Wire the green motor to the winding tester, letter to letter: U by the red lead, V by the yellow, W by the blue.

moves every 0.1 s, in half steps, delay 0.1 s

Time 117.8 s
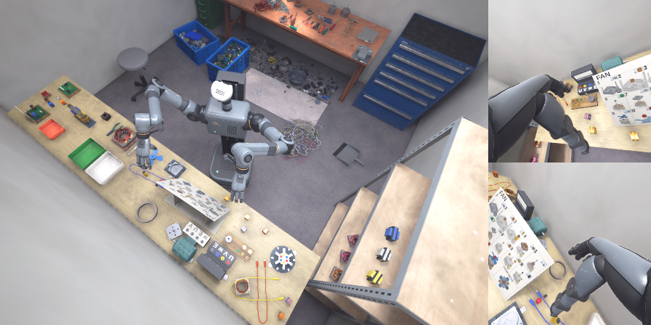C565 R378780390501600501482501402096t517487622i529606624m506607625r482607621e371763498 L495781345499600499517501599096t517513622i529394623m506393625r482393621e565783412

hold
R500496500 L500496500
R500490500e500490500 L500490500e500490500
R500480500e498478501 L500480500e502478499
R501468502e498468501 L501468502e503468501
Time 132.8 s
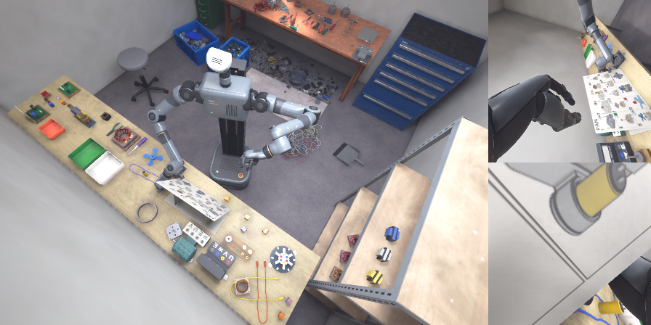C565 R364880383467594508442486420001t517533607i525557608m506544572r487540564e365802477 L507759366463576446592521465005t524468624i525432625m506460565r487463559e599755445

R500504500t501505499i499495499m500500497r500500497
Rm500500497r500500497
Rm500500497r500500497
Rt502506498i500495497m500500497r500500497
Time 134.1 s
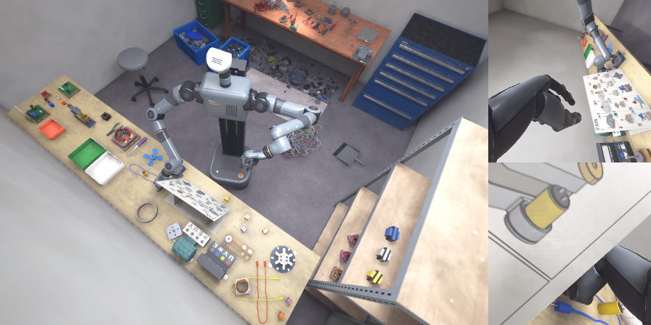C565 R364874383474597502442486420000t517534607i525556609m506545564r487542557e361798482 L507759365463576446592521465005t524468624i525432625m506460565r487463559e599755445

R468434521476496476500
R454436529475496474500
R445440533473496475500e469416573 L496492500
R439442536472496475500e479414571 L491482500
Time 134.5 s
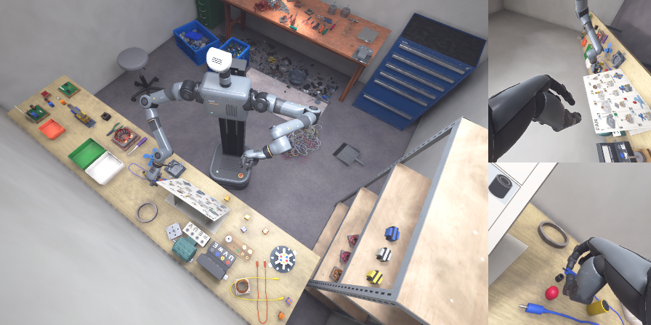C565 R355860388493598482441481422000t517534607i525556609m506545564r487542557e353783497 L506758366463576446592521465005t524468624i525432625m506460565r487463559e599755444

R440442538472494475500 L488472499503498503500
R443442539471494478500 L486466498506496504500
R445442540471494478500 L484464498510494507500
R441440544471494478500 L484462498512494508500
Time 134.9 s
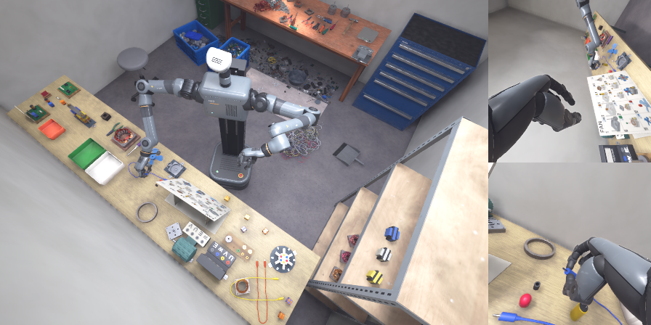C565 R343846395511591461440475424000t517534607i525556609m506545564r487542557e353772513 L503751365462577449592525469005t524468624i525432625m506460565r487463559e597753441

R437440550469496479500 L485462500512494508500
R435438555468496482500 L485460500513494510500
R436436557466496482500 L486458502511494510500
R438434558464496483500 L486458502511494510500
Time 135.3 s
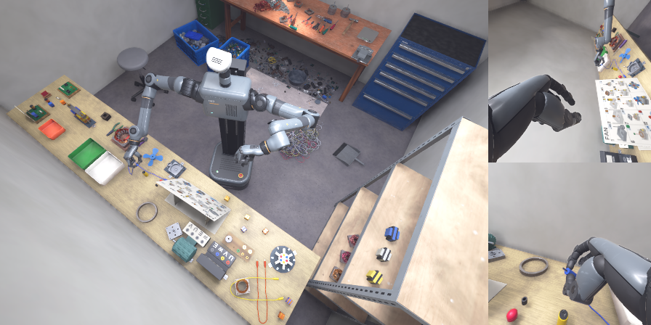C565 R331832405526577442439466428000t517534607i525556609m506545564r487542557e362781531 L500743366458579455591534476005t524468624i525432625m506460565r487463559e595753436

R446432561465496485500 L487458501511494510500e493490490
R457430565466496487500 L487458501511496510500e493490490
R479426571464494488500 L486456504511496510500e493492490
R500426572464494488500 L487456506510496513500
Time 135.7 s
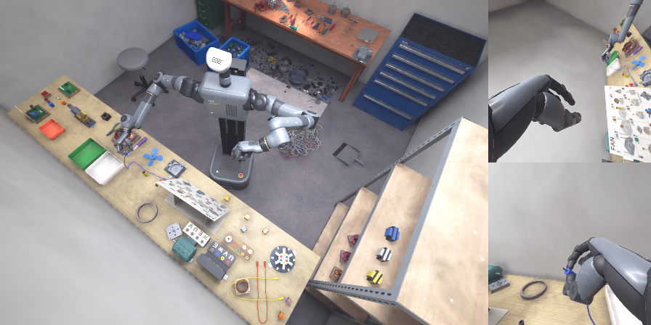C565 R323815419536557426438455436000t517534607i525556609m506545564r487542557e371788539 L496733366454579460589543482005t524468624i525432625m506460565r487463559e593750433

R519426568465494490500 L488456508510496513500
R533424560465494491500 L490454507510496513500
R544422540466492493500 L490456507509498511500
R553418520466492493500 L488456508508498512500
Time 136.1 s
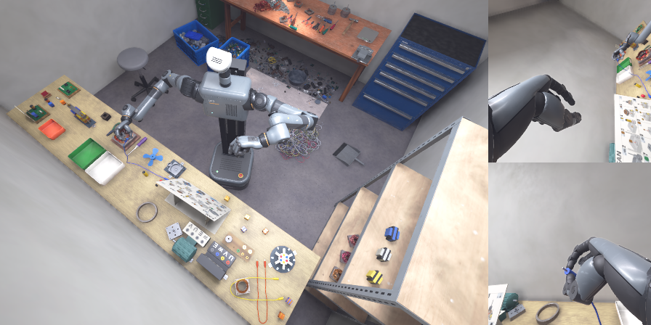C565 R330797431543534416438444445000t517534607i525556609m506545564r487542557e382792548 L494723368447578465585552488005t524468624i525432625m506460565r487463559e591749430

R557418501467492495500 L488456508508498512500
R560420488468490497500e526544490 L490456507508500514500
R562420481468488497500 L491456509508500514500e492488493
R560418478469488499500 L491458509508500512500
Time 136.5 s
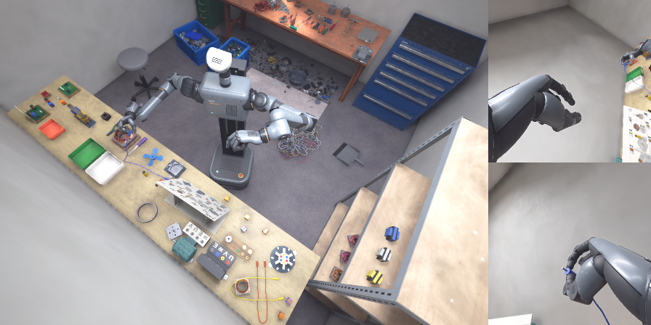C565 R343778429550512414440434456000t517534607i525556609m506545564r487542557e388800547 L491713370440574469579561492005t524468624i525432625m506460565r487463559e589748428

R559418476471488500500 L490456511506500513500
R557416475471488500500 L490456513506500513500
R556414473472486501500 L490456513506502513500
R554414474473486503500 L490458511507502515500
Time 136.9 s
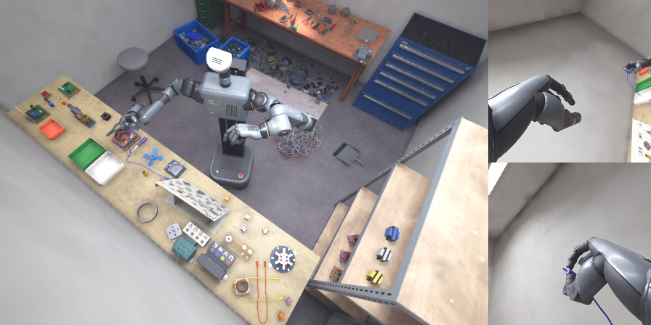C565 R356759424558494419444425465000t517534607i525556609m506545564r487542557e387807539 L489704373434570473573568495005t524468624i525432625m506460565r487463559e587746426

R549412473474484505500 L490458511505504515500
R543410474474484505500 L492458512504504514500
R536404477476482504500 L490456513504504514500e493490494
R524402485476482504500 L490458513504506514500
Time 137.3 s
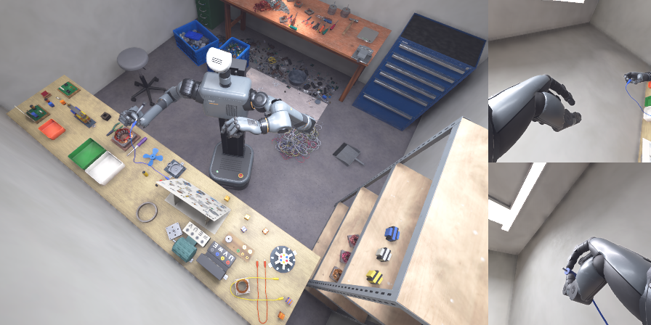C565 R366738418568482429451417474000t517534607i525556609m506545564r487542557e379810526 L486694376426563478565575495005t524468624i525432625m506460565r487463559e585745424

R511394491476480506500e443486422 L491458515504506514500
R504394494479478507500e441474421 L491458515504506514500
R512398492481478506500 L491460515504508514500
R530404489481478506500 L489460516504510514500
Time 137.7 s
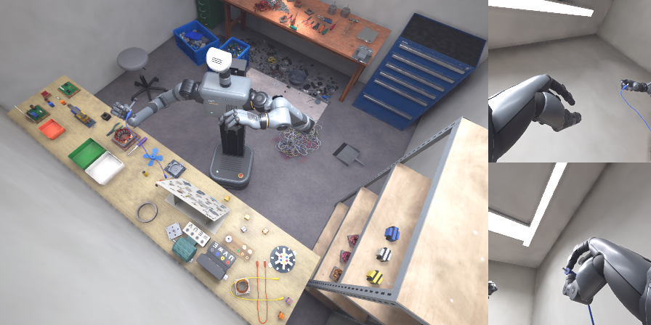C565 R369715417580475445459411481000t517534607i525556609m506545564r487542557e366805509 L484685380419556484557582494005t524468624i525432625m506460565r487463559e582744421

R554414484482476508500 L491462515502510514500
R574430480482474508500 L492464512502510514500
R586440477484472507500 L492466512501510513500
R588444476486472508500 L492468512501510513500
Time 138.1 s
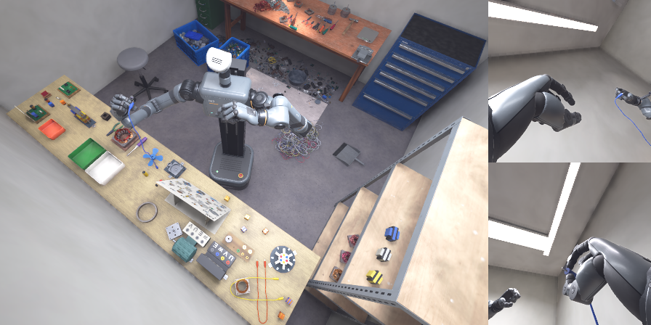C565 R384698414591475466468406486000t517534607i525556609m506545564r487542557e359797490 L482676383412548491548587492005t524468624i525432625m506460565r487463559e578744417

R590446475489470509500 L490468513501510513500
R590446475489468509500 L490470513501512513500
R591444477491468509500 L490472513503512512500e480498485
R590446475494470507500t501506499i499493496r500501500 L491474510502512510500
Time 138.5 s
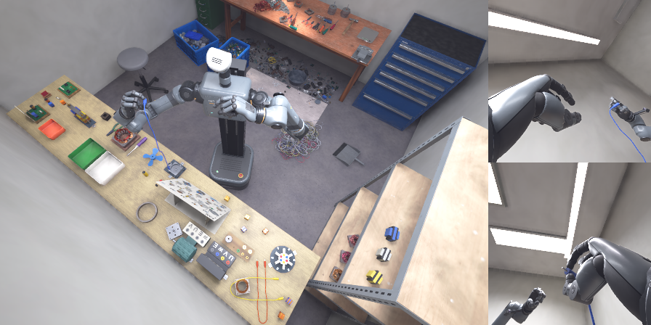C565 R405686409598480491479403487000t517534607i525556609m506545564r487542557e358786470 L479669386408539499539591489005t524468624i525432625m506460565r487463559e574744413

R591446477498480505500 L491476510500512511500
R590446480499492503500 L490476513500514511500e461516471
R590446482 L490476513500514511500
R590446480 L489478509500514509500
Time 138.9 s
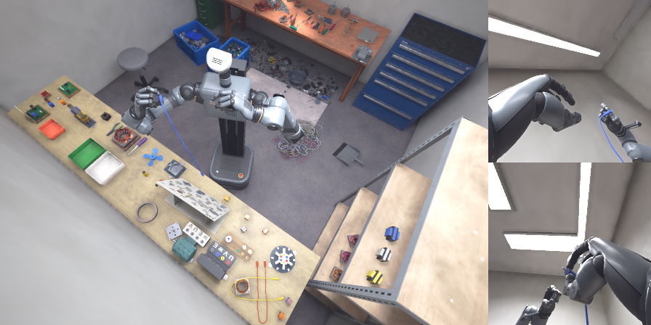C565 R425674405598483502483402487000t516534607i525556609m506545564r486543557e362776454 L477664389406532509531594486005t524468624i525432625m506460565r487463559e566746408

R590446480 L489480509500514509500
R590446480 L489482509501514508500
R591446479 L489482509501514508500
R590446480 L491482509500514509500e459506481
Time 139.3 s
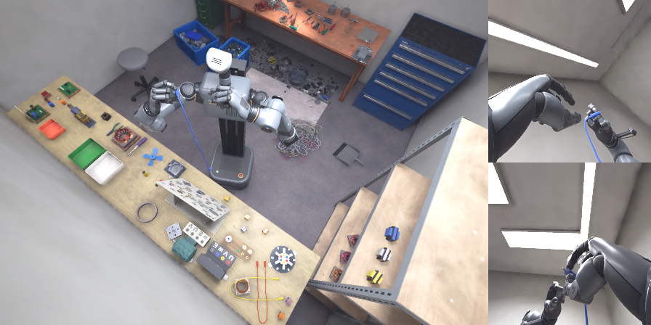C565 R445662400598483502483402487000t516534607i525556609m506545564r486543557e371767439 L475659391406526520523596483005t524468624i525432625m506460565r487463559e559746404

R580452482 L492486506499512507500e460508483
R567458483 L490490507501510506500e465504485
R551468486 L492490506500508504500
R533478492 L495492504499506503500
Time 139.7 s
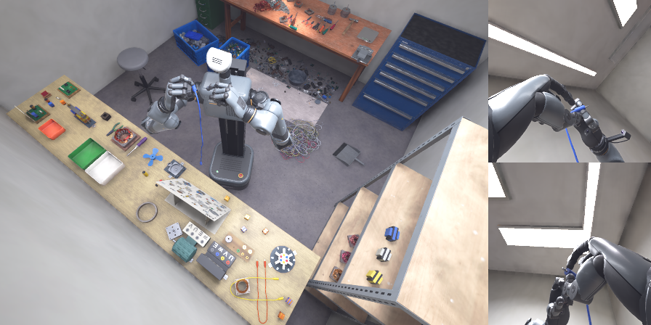C565 R461653396599483501483402487000t516534607i525556609m506545564r486543557e381759430 L473657392406522527517597482005t524468624i525432625m506460565r487463559e552747401

R516488497 L497496503501504502500
R504496500
hold
hold
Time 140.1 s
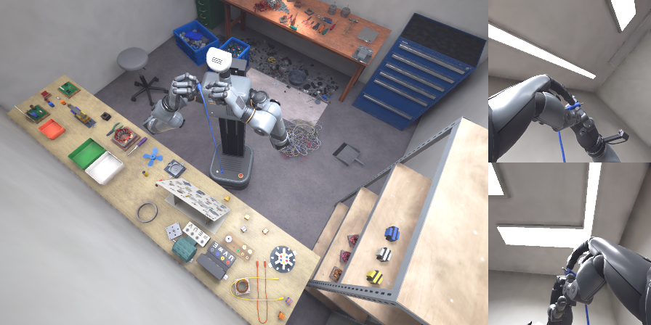C565 R463652396598482501483402487000t516534607i525556609m506545564r486543557e383757428 L473656393407521529516597482005t524468624i525432625m506460565r487463559e550747401

hold
hold
hold
hold
